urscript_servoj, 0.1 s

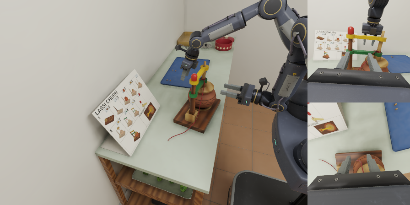R joints -9 47 -9 71 -21 50 21, 640 -209 237, 25 -4 -97, -14 -99 0, 45. L joints -65 69 -5 121 55 -90 -8, 411 -106 259, 99 -14 0, -14 -99 0, 50. Torso joints 568. Base. Camera 397 665 781, 36 -69 -63, -91 -40 -9
servoj([-0.1555, 0.8169, -0.1563, 1.2398, -0.3688, 0.8745, 0.3660]) # right
rq_move(151) # right
servoj([-1.1382, 1.2124, -0.0853, 2.1185, 0.9606, -1.5647, -0.1431]) # left
rq_move(139) # left
set_torso([0.568])
set_base([0.000, 0.000, 0.0000])

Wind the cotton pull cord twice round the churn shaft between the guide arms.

servoj([-0.1602, 0.8037, -0.1568, 1.2479, -0.3692, 0.8807, 0.3669]) # right
set_base([0.000, 0.000, -0.0002])
